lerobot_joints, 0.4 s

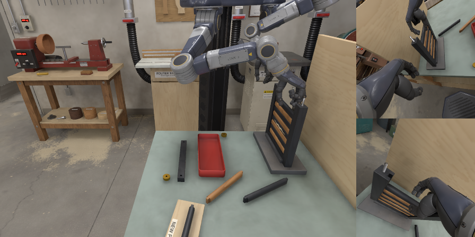R joints 50 61 -78 99 72 -69 -16, 486 -116 238, 0 0 -100, 54 84 0, 29, tips 15 24 124, 24 68 125, 6 69 125, -10 40 66, -21 39 59. L joints -14 106 -115 132 65 -92 149, 253 3 248, -1 0 -100, -100 0 1, 33, tips 15 -23 124, 23 -71 125, 6 -70 125, -10 -41 66, -22 -39 59. Torso joints 690. Base. Camera 944 -838 578, -78 42 -47, 48 87 -3
{"right_j1.pos": 50.4, "right_j2.pos": 61.2, "right_j3.pos": -78.3, "right_j4.pos": 99.0, "right_j5.pos": 71.8, "right_j6.pos": -68.8, "right_j7.pos": -16.0, "right_grip.pos": 31, "right_thumb_x.pos": 15.1, "right_thumb_y.pos": 24.3, "right_thumb_z.pos": 123.9, "right_index_x.pos": 23.8, "right_index_y.pos": 68.3, "right_index_z.pos": 125.4, "right_middle_x.pos": 6.4, "right_middle_y.pos": 69.0, "right_middle_z.pos": 125.0, "right_ring_x.pos": -9.7, "right_ring_y.pos": 40.0, "right_ring_z.pos": 66.0, "right_little_x.pos": -20.9, "right_little_y.pos": 39.3, "right_little_z.pos": 59.1, "left_j1.pos": -14.2, "left_j2.pos": 105.8, "left_j3.pos": -115.3, "left_j4.pos": 132.0, "left_j5.pos": 64.7, "left_j6.pos": -91.9, "left_j7.pos": 149.2, "left_grip.pos": 34, "left_thumb_x.pos": 14.9, "left_thumb_y.pos": -22.5, "left_thumb_z.pos": 124.1, "left_index_x.pos": 23.4, "left_index_y.pos": -70.8, "left_index_z.pos": 125.4, "left_middle_x.pos": 6.3, "left_middle_y.pos": -70.5, "left_middle_z.pos": 125.3, "left_ring_x.pos": -9.6, "left_ring_y.pos": -40.5, "left_ring_z.pos": 66.1, "left_little_x.pos": -21.8, "left_little_y.pos": -39.5, "left_little_z.pos": 59.1, "t1.pos": 690.4, "forward.pos": 0.0, "left.pos": 0.0, "turn_left.pos": 0.0}

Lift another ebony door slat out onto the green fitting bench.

{"right_j1.pos": 50.8, "right_j2.pos": 59.4, "right_j3.pos": -79.6, "right_j4.pos": 98.4, "right_j5.pos": 70.4, "right_j6.pos": -67.5, "right_j7.pos": -17.0, "right_grip.pos": 20, "right_thumb_x.pos": 15.1, "right_thumb_y.pos": 28.5, "right_thumb_z.pos": 123.9, "right_index_x.pos": 23.8, "right_index_y.pos": 60.6, "right_index_z.pos": 125.4, "right_middle_x.pos": 6.4, "right_middle_y.pos": 62.8, "right_middle_z.pos": 125.0, "right_ring_x.pos": -9.7, "right_ring_y.pos": 39.9, "right_ring_z.pos": 65.9, "right_little_x.pos": -21.4, "right_little_y.pos": 39.3, "right_little_z.pos": 58.5, "left_j1.pos": -14.2, "left_j2.pos": 105.8, "left_j3.pos": -115.3, "left_j4.pos": 132.0, "left_j5.pos": 64.7, "left_j6.pos": -91.9, "left_j7.pos": 149.2, "left_grip.pos": 35, "left_thumb_x.pos": 15.0, "left_thumb_y.pos": -22.6, "left_thumb_z.pos": 124.1, "left_index_x.pos": 23.3, "left_index_y.pos": -70.7, "left_index_z.pos": 125.4, "left_middle_x.pos": 6.3, "left_middle_y.pos": -70.4, "left_middle_z.pos": 125.3, "left_ring_x.pos": -9.7, "left_ring_y.pos": -40.6, "left_ring_z.pos": 65.5, "left_little_x.pos": -21.6, "left_little_y.pos": -39.5, "left_little_z.pos": 59.1, "t1.pos": 690.5, "forward.pos": 0.1, "left.pos": 0.0, "turn_left.pos": 0.0}
